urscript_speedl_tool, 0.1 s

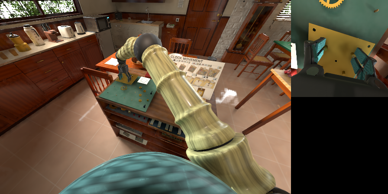R -202 565 808, 1 100 1, -93 0 38, 85. Base. Camera 606, 0 71 70, 100 0 0

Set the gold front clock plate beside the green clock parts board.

speedl(in_tool([0.000, 0.000, 0.000, 0.00, 0.00, 0.00]), a=5)
rq_move(96)
set_base([0.000, 0.000, 0.00])
